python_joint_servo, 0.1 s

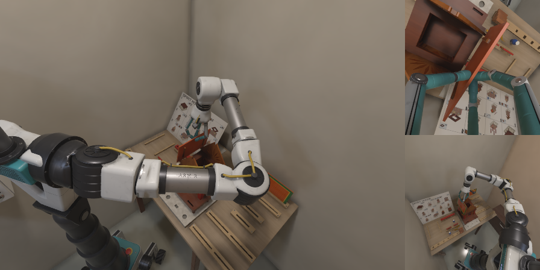R joints 66 77 -55 108 -87 94 150, 446 -336 363, 9 15 -98, 49 85 17, 1, tips 0 -9 199, 3 4 199, -5 4 198. Torso joints 509. Base. Camera -206 -522 1037, 70 16 -69, 29 -96 7
arm.servo_j([1.156, 1.337, -0.958, 1.878, -1.516, 1.648, 2.616])
arm.gripper.move(0.001)
arm.move_thumb(0.000, -0.009, 0.199)
arm.move_index(0.003, 0.004, 0.199)
arm.move_middle(-0.005, 0.004, 0.198)
torso.move(0.509)
base.move(0.000, 0.000, 0.000)

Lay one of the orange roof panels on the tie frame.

arm.servo_j([1.121, 1.398, -0.962, 1.887, -1.502, 1.601, 2.568])
arm.gripper.move(0.006)
arm.move_thumb(0.000, 0.005, 0.194)
arm.move_index(-0.011, -0.006, 0.192)
arm.move_middle(0.009, -0.005, 0.191)
